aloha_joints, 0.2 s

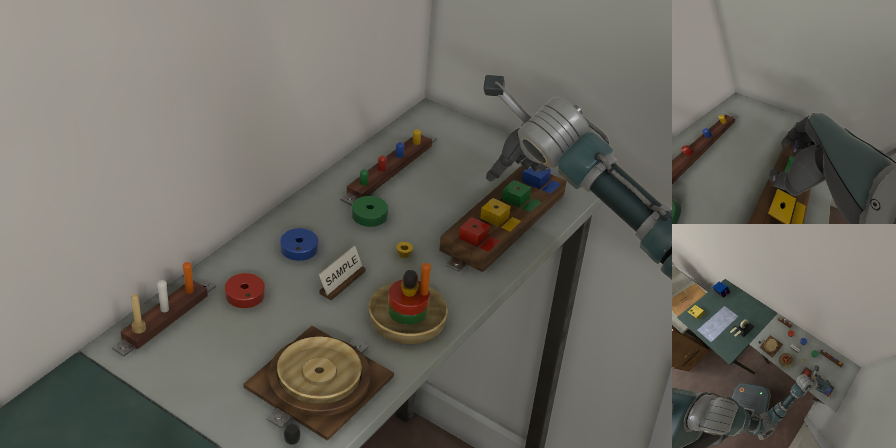R joints -15 20 45 107 -7 -74 87, 305 -619 86, 45 -20 -87, -38 -92 1, 25, tips 15 19 124, 15 75 126, 7 44 74, -10 40 66, -21 39 59. Torso joints 771. Base. Camera 310 770 1077, 14 -76 -63, -98 -19 2
[-0.257, 0.348, 0.785, 1.870, -0.116, -1.299, 1.521, 0.26, 0.015, 0.019, 0.124, 0.015, 0.075, 0.126, 0.007, 0.044, 0.074, -0.010, 0.040, 0.066, -0.021, 0.039, 0.059, 0.771, 0.000, 0.000, 0.000]

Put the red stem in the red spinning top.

[-0.183, 0.473, 0.714, 1.761, -0.033, -1.348, 1.400, 0.26, 0.015, 0.019, 0.124, 0.015, 0.075, 0.125, 0.007, 0.044, 0.073, -0.010, 0.040, 0.066, -0.021, 0.039, 0.060, 0.771, 0.000, 0.000, 0.000]
